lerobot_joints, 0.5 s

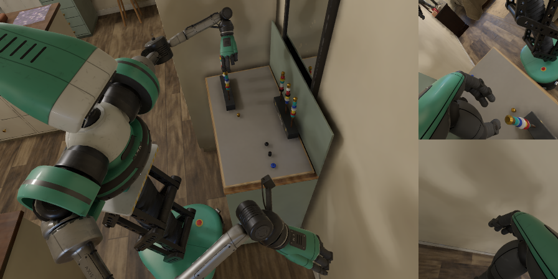R joints 70 41 -57 95 -131 83 -136, 578 -173 1158, 0 0 -100, 100 0 0, 96, tips 15 -12 123, 21 106 124, 4 106 125, -13 107 122, -28 104 102. L joints -34 71 51 67 105 -110 -108, 242 622 1084, 2 2 -100, -18 98 2, 29, tips 15 -25 124, 24 -69 126, 6 -69 125, -10 -41 64, -21 -38 58. Torso joints 393. Base. Camera 505 -377 1865, -25 57 -78, 96 22 -14
{"right_j1.pos": 70.1, "right_j2.pos": 41.4, "right_j3.pos": -57.0, "right_j4.pos": 95.2, "right_j5.pos": -130.6, "right_j6.pos": 83.2, "right_j7.pos": -136.2, "right_grip.pos": 100, "right_thumb_x.pos": 15.0, "right_thumb_y.pos": -12.0, "right_thumb_z.pos": 123.1, "right_index_x.pos": 21.1, "right_index_y.pos": 105.6, "right_index_z.pos": 124.2, "right_middle_x.pos": 3.9, "right_middle_y.pos": 106.3, "right_middle_z.pos": 125.3, "right_ring_x.pos": -12.5, "right_ring_y.pos": 106.7, "right_ring_z.pos": 121.6, "right_little_x.pos": -28.2, "right_little_y.pos": 104.4, "right_little_z.pos": 102.2, "left_j1.pos": -34.2, "left_j2.pos": 71.4, "left_j3.pos": 51.2, "left_j4.pos": 67.4, "left_j5.pos": 105.0, "left_j6.pos": -110.0, "left_j7.pos": -108.1, "left_grip.pos": 30, "left_thumb_x.pos": 15.3, "left_thumb_y.pos": -25.3, "left_thumb_z.pos": 124.0, "left_index_x.pos": 24.0, "left_index_y.pos": -68.9, "left_index_z.pos": 125.5, "left_middle_x.pos": 5.9, "left_middle_y.pos": -68.7, "left_middle_z.pos": 125.3, "left_ring_x.pos": -9.7, "left_ring_y.pos": -40.6, "left_ring_z.pos": 63.8, "left_little_x.pos": -20.8, "left_little_y.pos": -38.2, "left_little_z.pos": 57.8, "t1.pos": 393.2, "forward.pos": 0.0, "left.pos": 0.0, "turn_left.pos": 0.0}

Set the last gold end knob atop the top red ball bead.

{"right_j1.pos": 70.1, "right_j2.pos": 41.4, "right_j3.pos": -57.1, "right_j4.pos": 95.3, "right_j5.pos": -130.6, "right_j6.pos": 83.2, "right_j7.pos": -136.2, "right_grip.pos": 100, "right_thumb_x.pos": 14.9, "right_thumb_y.pos": -12.0, "right_thumb_z.pos": 123.1, "right_index_x.pos": 21.1, "right_index_y.pos": 105.6, "right_index_z.pos": 124.3, "right_middle_x.pos": 3.9, "right_middle_y.pos": 106.3, "right_middle_z.pos": 125.3, "right_ring_x.pos": -12.6, "right_ring_y.pos": 106.7, "right_ring_z.pos": 121.6, "right_little_x.pos": -28.2, "right_little_y.pos": 104.3, "right_little_z.pos": 102.2, "left_j1.pos": -34.4, "left_j2.pos": 59.9, "left_j3.pos": 59.7, "left_j4.pos": 83.7, "left_j5.pos": 98.7, "left_j6.pos": -100.3, "left_j7.pos": -84.4, "left_grip.pos": 30, "left_thumb_x.pos": 15.0, "left_thumb_y.pos": -25.4, "left_thumb_z.pos": 123.9, "left_index_x.pos": 24.0, "left_index_y.pos": -68.6, "left_index_z.pos": 124.8, "left_middle_x.pos": 5.7, "left_middle_y.pos": -69.1, "left_middle_z.pos": 124.9, "left_ring_x.pos": -9.7, "left_ring_y.pos": -40.6, "left_ring_z.pos": 65.8, "left_little_x.pos": -20.8, "left_little_y.pos": -39.2, "left_little_z.pos": 59.1, "t1.pos": 393.3, "forward.pos": 0.0, "left.pos": 0.0, "turn_left.pos": 0.0}
